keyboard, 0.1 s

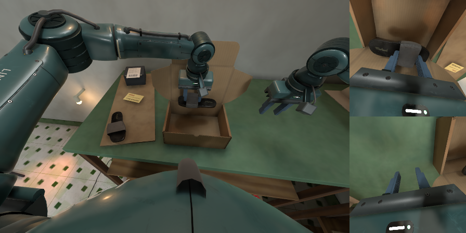R 336 322 317, 2 98 20, -100 0 10, 40. L 71 334 401, 2 98 21, -99 0 11, 45. Base. Head 5 48. Camera 485, 0 74 67, 100 0 0

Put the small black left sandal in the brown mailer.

L> f16 s1 x6
